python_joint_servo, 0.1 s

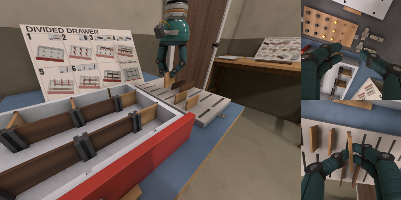R joints 104 77 -97 107 102 -73 26, 453 -280 95, 0 1 -100, 93 37 0, 0, tips 0 -9 144, 12 8 146, -12 8 146. L joints 107 97 -81 110 -69 95 61, 392 366 235, 0 -1 -100, 91 41 0, 31, tips 0 25 145, 12 -23 147, -12 -23 147. Torso joints 473. Base. Head -30 30. Camera 186 -46 189, 75 -44 -50, -50 -86 0
right.servo_j([1.809, 1.342, -1.685, 1.863, 1.783, -1.274, 0.453])
right.gripper.move(0.000)
right.move_thumb(0.000, -0.009, 0.144)
right.move_index(0.012, 0.008, 0.146)
right.move_middle(-0.012, 0.008, 0.146)
left.servo_j([1.871, 1.692, -1.406, 1.927, -1.203, 1.650, 1.068])
left.gripper.move(0.031)
left.move_thumb(0.000, 0.025, 0.145)
left.move_index(0.012, -0.023, 0.147)
left.move_middle(-0.012, -0.023, 0.147)
torso.move(0.473)
base.move(0.000, 0.000, 0.000)
head.move(-0.528, 0.524)

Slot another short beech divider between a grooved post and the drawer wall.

right.servo_j([1.847, 1.296, -1.642, 1.842, 1.807, -1.330, 0.327])
right.move_thumb(0.000, 0.011, 0.132)
right.move_index(0.012, -0.010, 0.138)
right.move_middle(-0.012, -0.009, 0.138)
left.move_index(0.012, -0.024, 0.147)
left.move_middle(-0.012, -0.024, 0.147)
head.move(-0.526, 0.524)
